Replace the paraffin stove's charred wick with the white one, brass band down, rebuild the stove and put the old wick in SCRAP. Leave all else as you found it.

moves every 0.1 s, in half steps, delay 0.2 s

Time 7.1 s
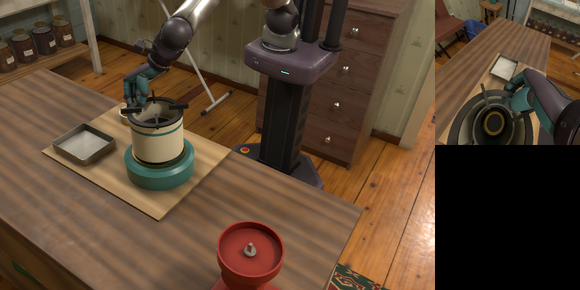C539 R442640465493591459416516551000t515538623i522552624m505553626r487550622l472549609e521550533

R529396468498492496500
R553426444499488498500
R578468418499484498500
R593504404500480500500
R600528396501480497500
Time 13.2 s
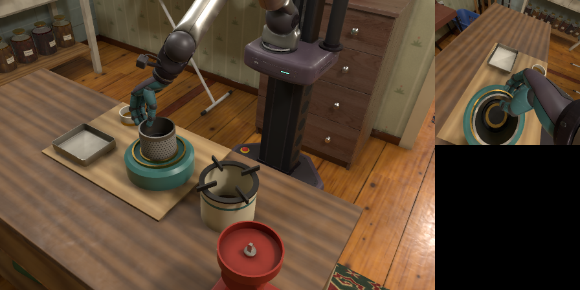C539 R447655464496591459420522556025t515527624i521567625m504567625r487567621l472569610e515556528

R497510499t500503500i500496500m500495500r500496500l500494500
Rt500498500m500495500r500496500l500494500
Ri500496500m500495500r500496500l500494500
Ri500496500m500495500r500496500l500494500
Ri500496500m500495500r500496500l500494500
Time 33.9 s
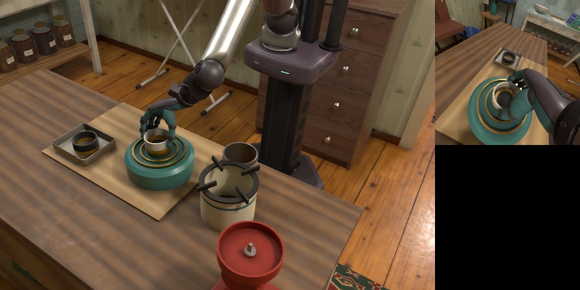C539 R457662455481593469415500552070t516505625i521589625m504590625r487585622l472587609e525561516

R497530499t498504500
R497522499
hold
hold
hold
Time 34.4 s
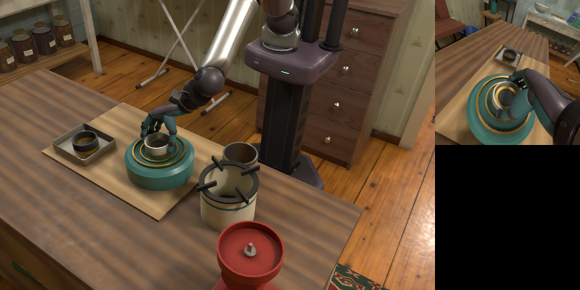C539 R457666455481593469415500552071t515505624i521590625m504591625r487586622l472586609e524563515

hold
R496504500t500502500i500499500m500499500
R496502500t499500500i500501500m500500501
Rt500498500i500502500m500502500r500502500l500502500
R496498497t500496500i500505500m500505500r500505500l500505500
R496484497t500494500i500505500r500511500l501506499
R496468497t500495500i500504500l501505498e516470523
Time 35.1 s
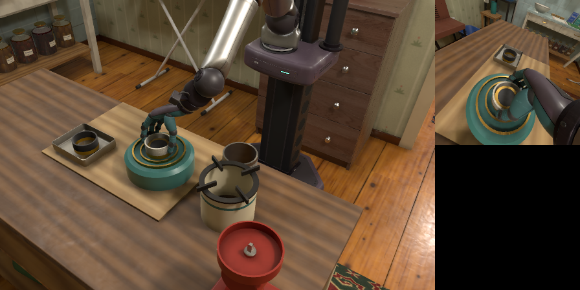C539 R457666455481593469415500552074t515503624i521591625m504592625r487587622l472588609e524563515

R497450499l500506498e518462531
R497442499e518458536
R497454499t500501500e515466530
Rt500501500
hold
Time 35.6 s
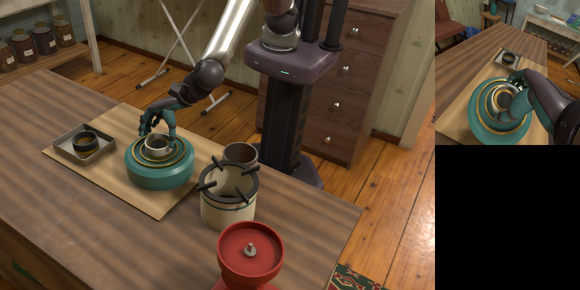C539 R457658455481593469415500552084t515497624i521596625m504596625r487597622l473595607e526559518

hold
hold
hold
R521496498498496496500t500512500i500489500m500488500r500488500l500489503
R547490499496490493500i500488500l500488503
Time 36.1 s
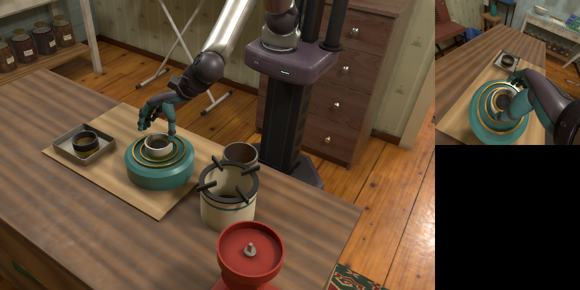C539 R456656455481593469415500552083t515498624i521596625m504596625r487597622l473596607e526558519

R586492502496482487500t500511500i500489500m500488500r500488500l500487501
R615502502494476483500t500511500i500489500m500488500r500488500
R634512504493474481500t500510500i500490500m500495500r500495500l499497498
R645520503492472479500t500503500i500495500m500495500r500495500
R645526503494472479500t500503500i500497500m500497500r500497500l500498500e546456546
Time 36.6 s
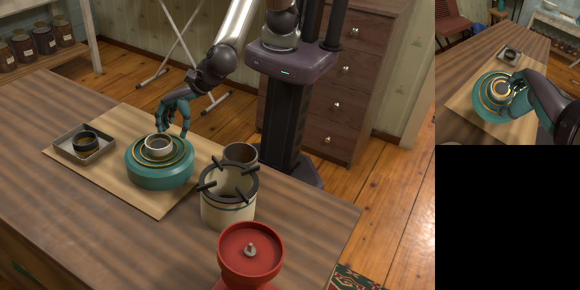C539 R473655456492593464410508542046t515516625i521577626m504577625r487578622l473578609e530552525

R640532503494472479500t500501500i500498500m500498500
R615542502494476483500t500503500i500497500m500499500
R584548503496482487500t500501500i500500499
R548540503i500501500
R522526500
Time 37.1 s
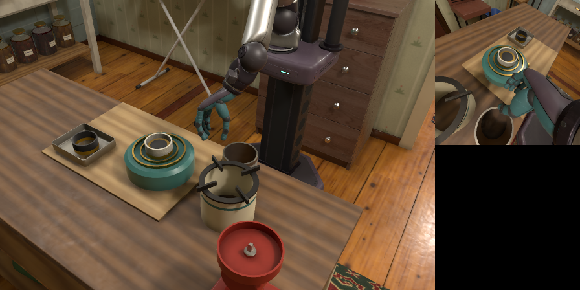C539 R499660456509591460406521526040t515519625i521573625m504574625r487575622l473577609e536547529

hold
hold
hold
hold
R496520497t500505500i500494500m500495500r500495500l500496500
R497536495
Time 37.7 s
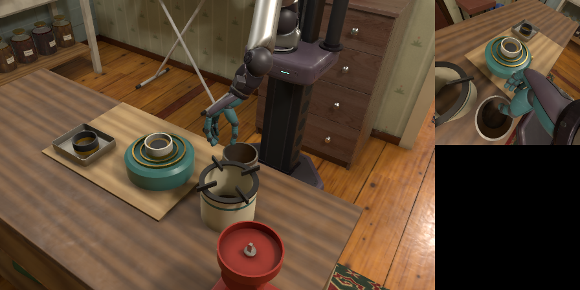C539 R502663456512591460405523524040t515519625i521574626m504574625r487575622l473577609e537548528

R497554495t500505500i500494500m500495500r500495500l500496500
R497560495t500505500i500494500m500495500r500494500l500496500
R498560496t499505500i500494500m500495500r500495500l500496500
R497554499t499505500i500494500m500495500r500494500l500495500
R497538499t500505500i500494500m500495500r500494500l500495500
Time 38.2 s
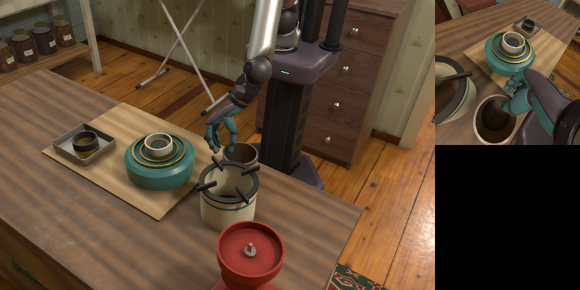C539 R502672456512591460405523524023t515527625i521564626m504566626r487566622l473570609e536552522

Rt500505500i500494500m500495500r500494500l500495500
Rt500505500i500494500m500494500r500494500l500495500
Rt500505500i500493500m500494500r500494500l500494500
Rt500505500i500493500m500494500r500494500l500494500
Rt500505500m500494500r500494500l500494500
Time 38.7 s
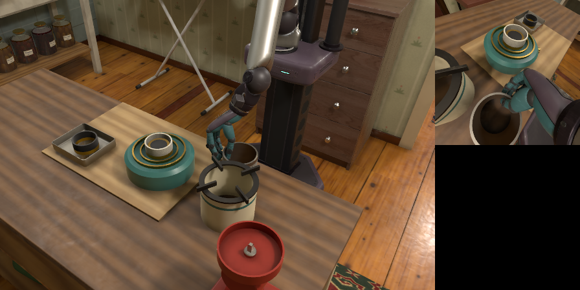C539 R502676456512591460405523524005t515535625i521554626m504556626r487556622l472560609e536554520

Rt500502499m500499499r500494500l500492500
Rt500505498i499496498m500500499r500494499l500492500
Rt501510496i499494497m500499498
Rt501512496i499493497
hold
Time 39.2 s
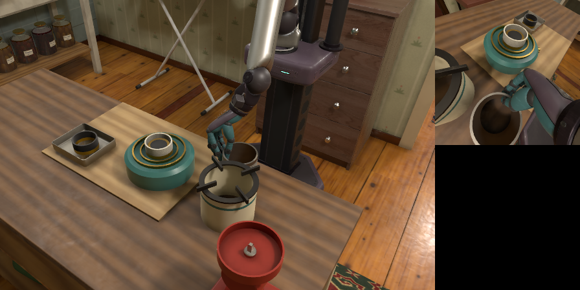C539 R502677456512591460405523524000t515538624i521551625m504553625r487548621l472550610e536554519

Rr501498499
Rt502510497
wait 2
R497478499
R497450499
R495418498
R491398500e508444579
R474392502500504500500
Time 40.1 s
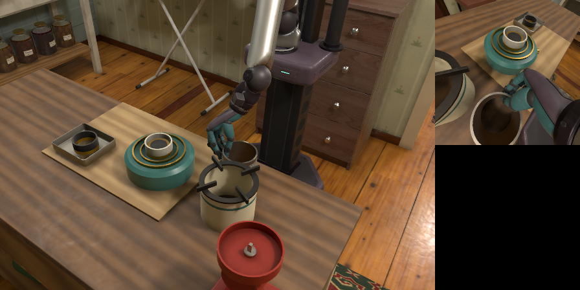C539 R502670456512591460405522524000t515538624i521552626m504553624r488547621l472550609e536551524

R453394504500508500500
R421410508501516502500
R394426513502520504500
R374442516502524504500
R363450517502526504500
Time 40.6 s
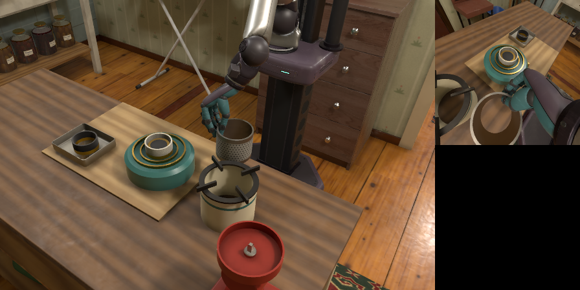C539 R492651457508591460407521530000t515538624i521552626m504553624r488547621l472550609e534544534

R359456517502528504500
R357458518503528505500e473508505
R357462518503528505500e472512498
R360466516503528505500e470514495
R379478514502524504500e470516493
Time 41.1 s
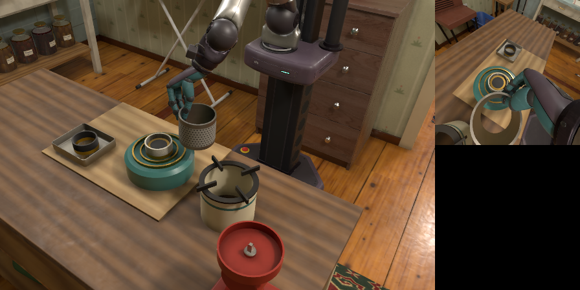C539 R468643460499592461413518545000t515538624i521552626m504553624r488547621l472550609e527547534

R405494512502518504500
R439504508501512502500
hold
hold
hold
